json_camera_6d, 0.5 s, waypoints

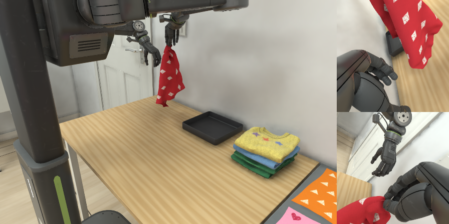R 5 -300 1058, -4 83 56, -28 -55 79, 0, tips 14 38 102, 18 49 106, 4 49 106, -11 42 102, -23 44 92. L -93 -260 1300, 0 91 41, -80 -24 54, 42, tips 13 -12 104, 18 -67 105, 3 -67 105, -11 -67 102, -23 -69 92. Base. Camera 1311, -1 -91 -42
{"right": {"position": [0.005, -0.300, 1.058], "rotation": [-0.958, 0.124, -0.257, -0.282, -0.549, 0.787], "gripper": 0.000, "thumb": [0.014, 0.038, 0.102], "index": [0.018, 0.049, 0.106], "middle": [0.004, 0.049, 0.106], "ring": [-0.011, 0.042, 0.102], "little": [-0.023, 0.044, 0.092]}, "left": {"position": [-0.093, -0.260, 1.300], "rotation": [-0.595, 0.334, -0.731, -0.804, -0.243, 0.543], "gripper": 0.042, "thumb": [0.013, -0.012, 0.104], "index": [0.018, -0.067, 0.105], "middle": [0.003, -0.067, 0.105], "ring": [-0.011, -0.067, 0.102], "little": [-0.023, -0.069, 0.092]}, "base": [0.000, 0.000, 0.000]}

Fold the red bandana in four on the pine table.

{"right": {"position": [0.000, -0.301, 1.051], "rotation": [-0.956, 0.128, -0.262, -0.289, -0.547, 0.786], "gripper": 0.000, "thumb": [0.015, 0.053, 0.095], "index": [0.017, 0.038, 0.101], "middle": [0.004, 0.043, 0.103], "ring": [-0.011, 0.043, 0.102], "little": [-0.023, 0.045, 0.092]}, "left": {"position": [-0.099, -0.262, 1.293], "rotation": [-0.595, 0.338, -0.729, -0.804, -0.242, 0.544], "gripper": 0.043, "thumb": [0.013, -0.011, 0.104], "index": [0.018, -0.067, 0.105], "middle": [0.003, -0.066, 0.105], "ring": [-0.011, -0.067, 0.102], "little": [-0.023, -0.069, 0.092]}, "base": [-0.067, 0.001, -0.030]}
